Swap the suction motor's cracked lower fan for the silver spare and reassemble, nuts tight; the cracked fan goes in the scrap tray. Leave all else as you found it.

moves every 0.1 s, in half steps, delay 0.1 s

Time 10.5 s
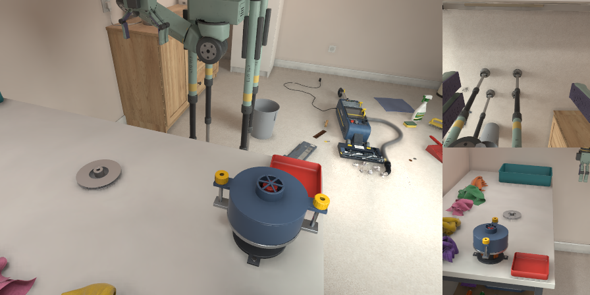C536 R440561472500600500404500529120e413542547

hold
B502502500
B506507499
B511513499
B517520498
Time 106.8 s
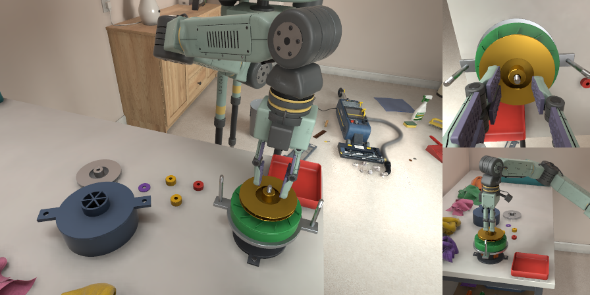C536 R525584338500600500407500536039e474544409

R500512500
hold
hold
R500500500500500500477
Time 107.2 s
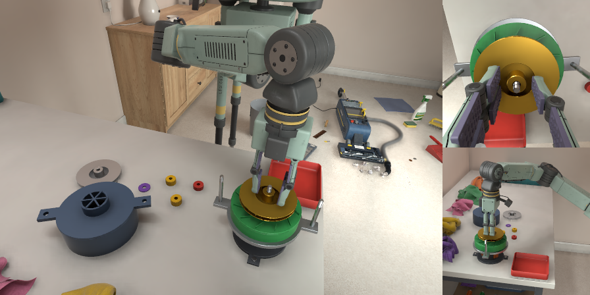C536 R525588338500600500407500536039e473546410

hold
hold
hold
hold
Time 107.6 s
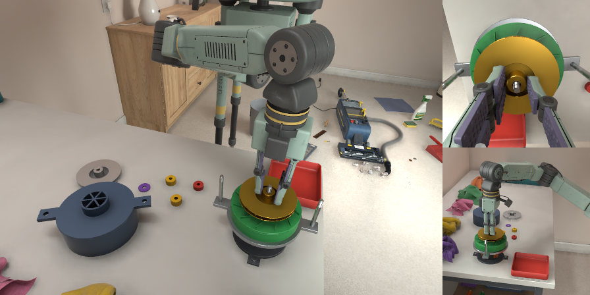C536 R525588338500600500407500536023e473546410

R500500500
hold
R500500500500498500492
R500496500
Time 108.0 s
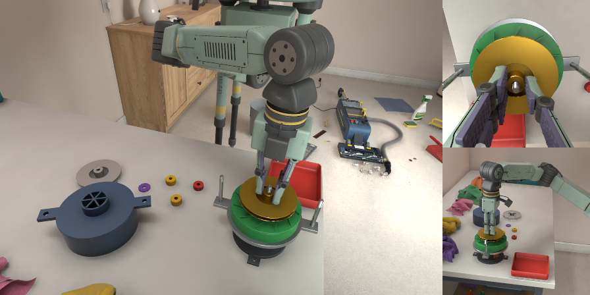C536 R525588338500600500407500536021e473546410

R500480500500500500500
R500458500
R500436500
R499430504
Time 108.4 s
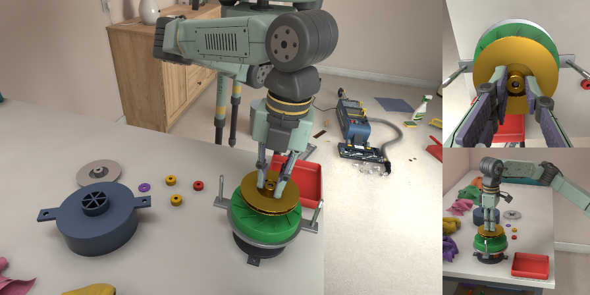C536 R525582338500600500407500536021e474544410

R495450524
R489482552
R478518586
R473540612
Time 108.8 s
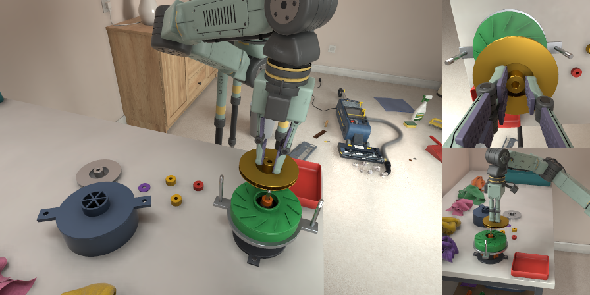C536 R523574346500600499407500535021e473539414

R468562629
R469572624
R472588614e434538588
R476596602
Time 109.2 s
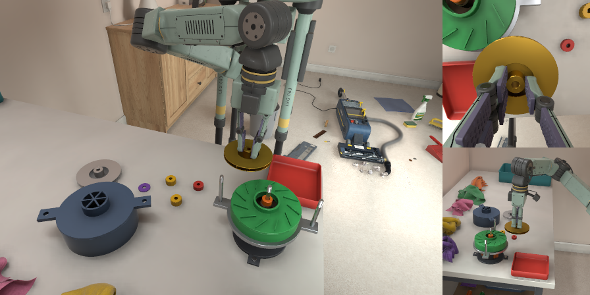C536 R517587371500600499407500535021e456544432

R481600578
R487598558
R493582532
R496562515
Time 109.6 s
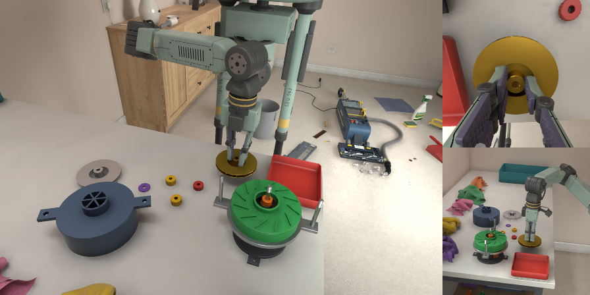C536 R513608386500600500407500535021e446554445

R499540504
R499522502
R500508500
R500502500500500500518
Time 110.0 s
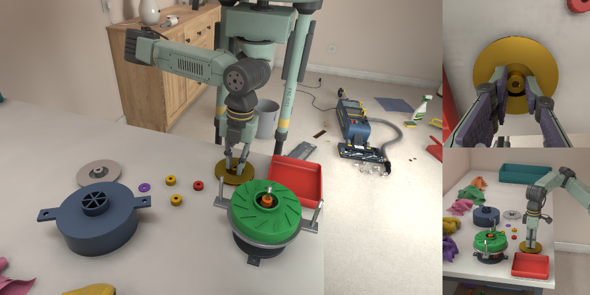C536 R513615387500600500407500536021e444558446

hold
hold
hold
hold
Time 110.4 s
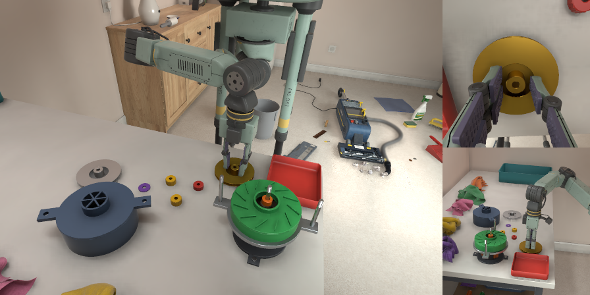C536 R513615387500600500407500536038e444558446

hold
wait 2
R500490500
R501476496500500500529
R504446478
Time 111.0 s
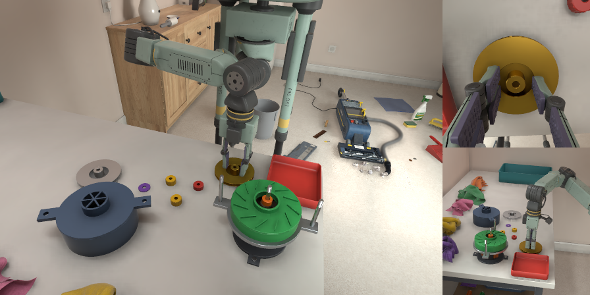C536 R513615387500600500407500535039e444558446

R511418456
R519402424
R525402401
R528408386
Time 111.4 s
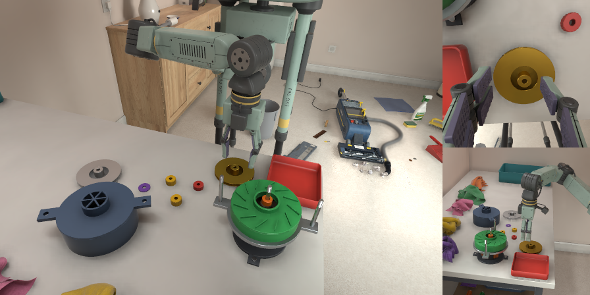C536 R515599378500600500407500536064e449551439

R530416380e575454414
R531424376
R530440380
R525466401
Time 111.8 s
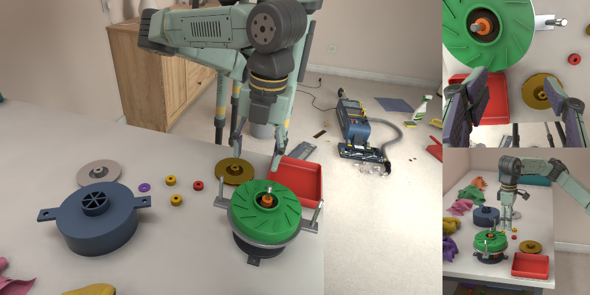C536 R521581354500600501407500536068e464542421

R517498430
R508534463
R501562486
R500570497
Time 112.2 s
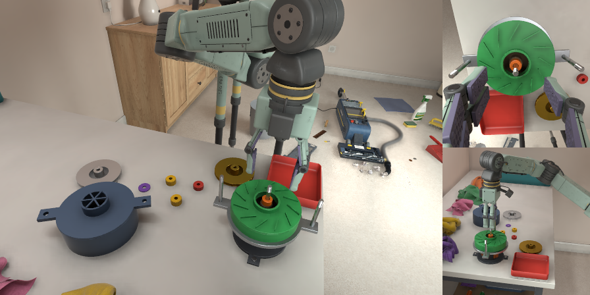C536 R525580339500600501407500536068e475542410

R498562499
R500544500
R499526502
R500512500
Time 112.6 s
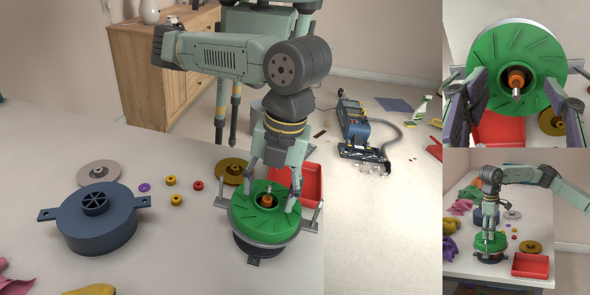C536 R525592338500600500407500536068e472548409

R500504500
hold
hold
R500500500500500500476
